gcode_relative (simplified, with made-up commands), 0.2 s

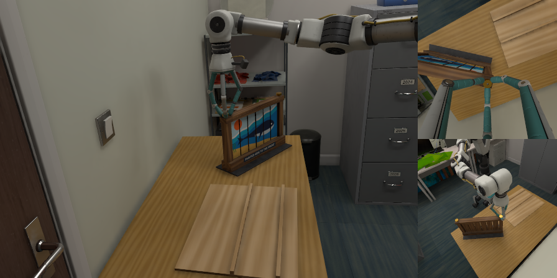R 648 -535 221, 0 0 -100, 91 42 0, 18, tips 0 -15 198, 13 7 199, -14 8 199. Base. Camera 679 574 595, 3 -92 -38, -100 0 -8

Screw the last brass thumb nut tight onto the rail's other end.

G91 G1 X0.0 Y0.0 Z0.0 A0.0 B0.0 C0.0 S23.3
M100 (thumb) 0.0 -3.5 0.6
M100 (index) 4.4 3.0 0.7
M100 (middle) -4.7 2.7 0.8
